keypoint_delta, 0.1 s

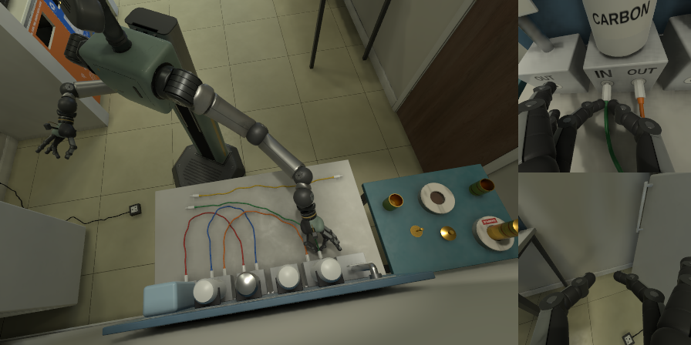R -962 1015 545, -9 35 -93, -100 1 10, 26, tips 0 -23 145, 23 102 129, 0 21 147, -23 103 129. L 186 1088 133, 28 64 -71, -96 25 -16, 2, tips 0 13 145, 23 -77 145, 0 -7 147, -23 -77 146. Base. Camera 1138, -5 92 40, 100 5 0

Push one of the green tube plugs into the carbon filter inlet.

R500500500505500500496500501t500500500i500500500m500500500r500500500 L502502485503498501495500499t500485493i500499500m500522488r500499499 B500500501
